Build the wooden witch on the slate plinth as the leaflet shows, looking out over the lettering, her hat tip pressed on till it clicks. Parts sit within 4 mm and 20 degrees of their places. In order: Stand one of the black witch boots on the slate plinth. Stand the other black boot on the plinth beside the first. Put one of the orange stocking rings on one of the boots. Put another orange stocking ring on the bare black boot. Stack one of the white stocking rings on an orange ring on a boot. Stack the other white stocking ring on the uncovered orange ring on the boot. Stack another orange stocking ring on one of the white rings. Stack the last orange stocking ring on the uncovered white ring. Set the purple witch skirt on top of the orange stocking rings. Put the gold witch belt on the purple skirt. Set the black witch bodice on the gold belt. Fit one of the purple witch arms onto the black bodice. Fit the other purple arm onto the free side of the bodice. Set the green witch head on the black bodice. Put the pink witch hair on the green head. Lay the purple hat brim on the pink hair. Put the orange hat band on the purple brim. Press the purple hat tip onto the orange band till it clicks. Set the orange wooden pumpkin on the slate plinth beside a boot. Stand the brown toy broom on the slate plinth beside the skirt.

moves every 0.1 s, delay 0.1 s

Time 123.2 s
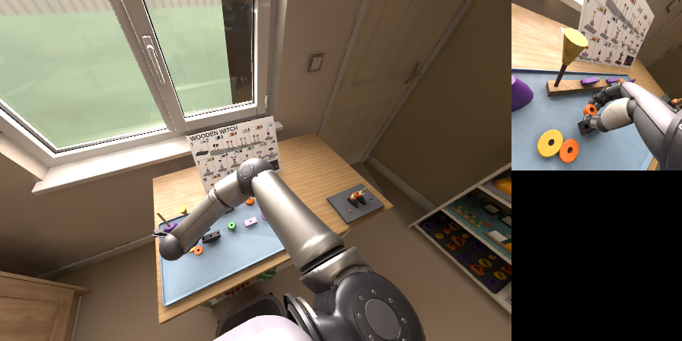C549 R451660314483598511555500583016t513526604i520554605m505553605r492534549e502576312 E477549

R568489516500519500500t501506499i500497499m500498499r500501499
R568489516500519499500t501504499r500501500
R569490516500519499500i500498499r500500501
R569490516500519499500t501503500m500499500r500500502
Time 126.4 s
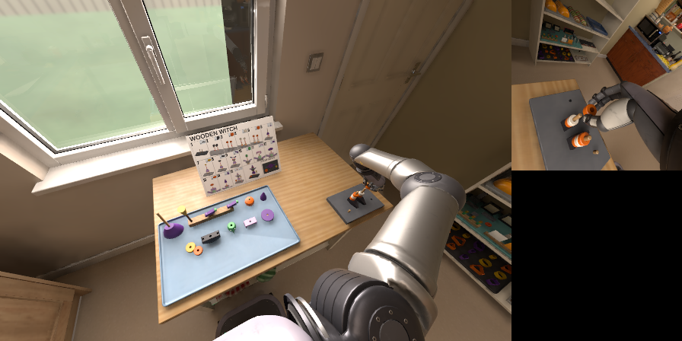C549 R619649355512598516581500441016t513526604i521554605m505553605r492535549e584573295 E477549

Rr500500501
hold
hold
Rt500503499r500500501
Ri500498499m500499499r500499501
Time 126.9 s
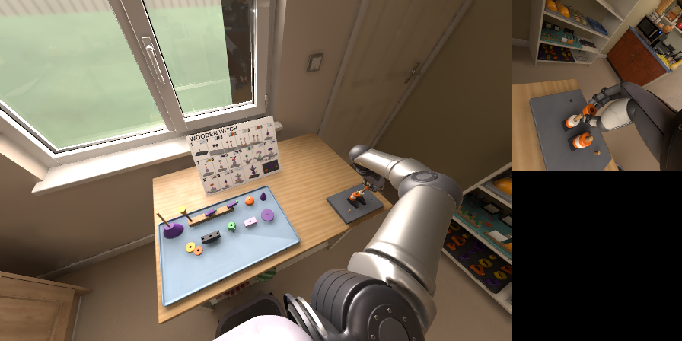C549 R619649355512598516581500441017t513525604i520555606m505554605r492535550e584573295 E477549

Rt500502499r500499502
Rt500503500
Rt500505499
Rt501508498i499496499m500497499r500500499
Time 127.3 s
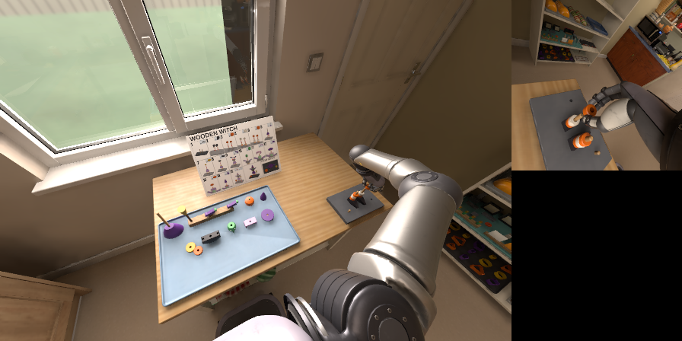C549 R619649355512598516581500441017t513525605i520554605m505554605r492534552e584573295 E477549

Rr500501498
Rt501506498
Rt501505499
Rr500500499
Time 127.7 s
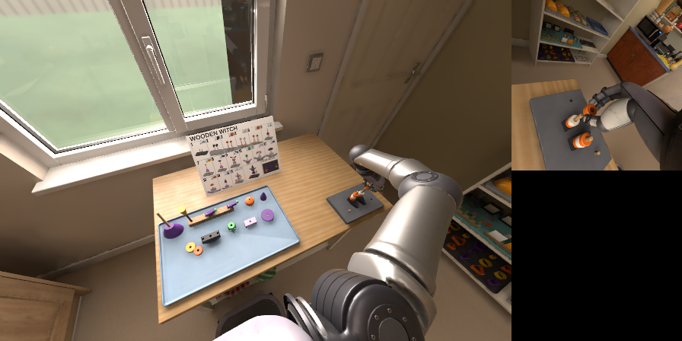C549 R619649355512598516581500441016t513525604i520554605m505553605r492535550e584573295 E477549

R499498499t500506499
R498498499
hold
Rt500505499i500498500m500498500
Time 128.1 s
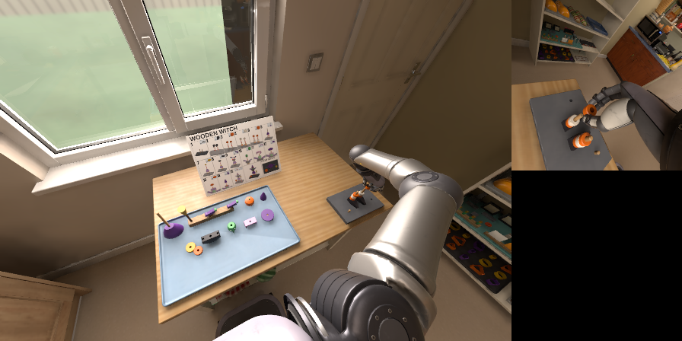C549 R619649355512598516581500441016t513525605i520554605m505553605r492535549e584573295 E477549

hold
Rt500504499m500499499r500500501
hold
R499499499500501500500t500503499i500498499m500499499
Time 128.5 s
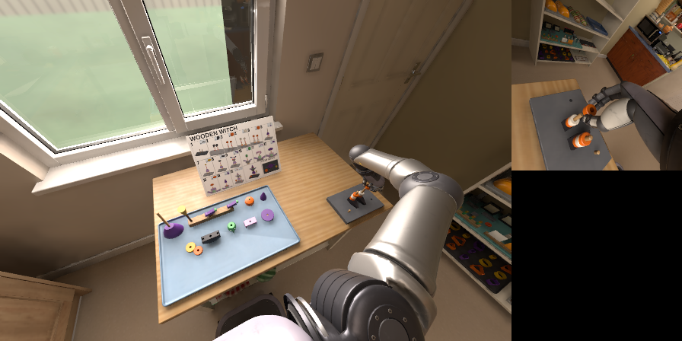C549 R619649355512598516581500441017t513525605i520555606m506554605r492535550e584573295 E477549

R499501502499501501500r500499502
R499504505498500502500
R499507505t501505499
R499509503499500502500t501506499i499497500m500497500r500500499
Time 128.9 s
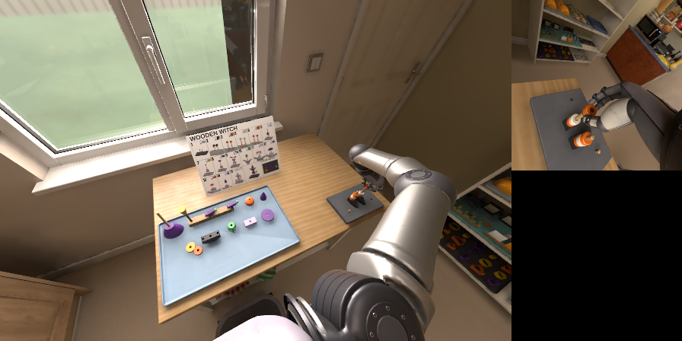C549 R619650357511598514581500441017t513525604i521554605m506554605r492534552e582573298 E477549

R499510501t501507498i499496499r500501498
R499511500t501506499m499497499
R499515499t500505499i499497499
R499518499t500504499i500498500m500498499
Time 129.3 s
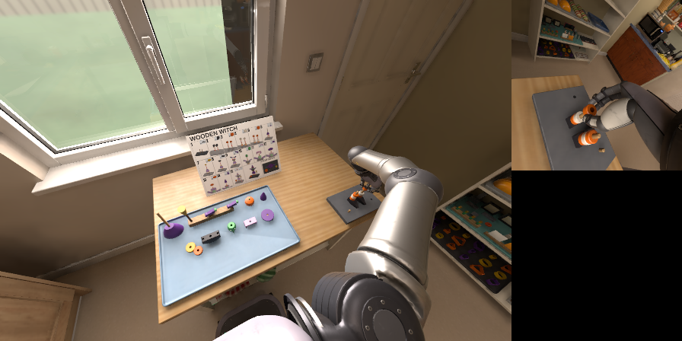C549 R619654357509599514580501441016t513525605i520554605m505553605r492535550e579575300 E477549

R499517499
R499513499r500500501
R499507499t500503499m500499499
Rm500499500
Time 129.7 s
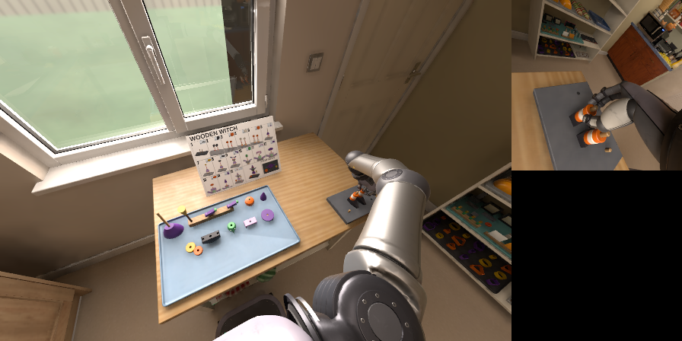C549 R619660357509599514580501441017t513525604i521554606m505554605r492535550e577578302 E477549

R499500499t500502500i499499500r500499502
Rt500503499i499498499
hold
Ri500499499
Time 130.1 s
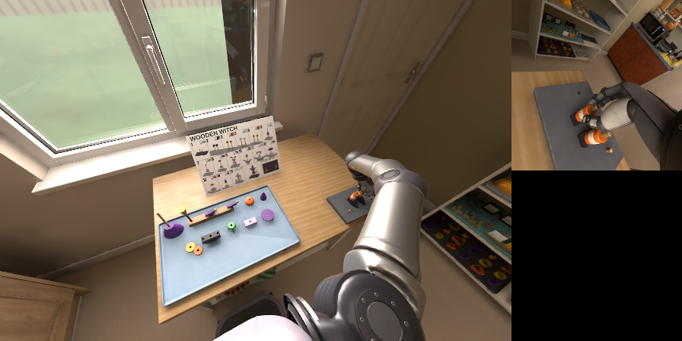C549 R619660357509599514580501441017t513525604i520554605m505554605r492534552e577578302 E477549

Rt500501500i500499500m500499500
Rt500500501i500500501m500501500
R499498499t500498500i500501500m500502500
R499498498t500497500i500503500m500503500
